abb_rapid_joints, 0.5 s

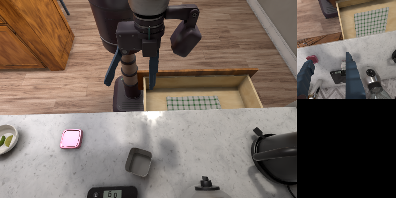R joints -20 10 7 26 -22 12 30, 535 132 1134, 16 1 -99, 1 100 2, 116. Torso joints 389. Camera 797 116 1518, -47 3 -88, 4 100 1
MoveAbsJ [-20.4,10.0,6.7,26.4,-21.9,12.1,30.1], vmax, fine, tool0;
g_MoveTo 116.0;
Set_torso [389.5];

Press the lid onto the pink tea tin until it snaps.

MoveAbsJ [-0.5,10.7,-1.7,32.4,-26.1,-2.7,31.4], vmax, fine, tool0;
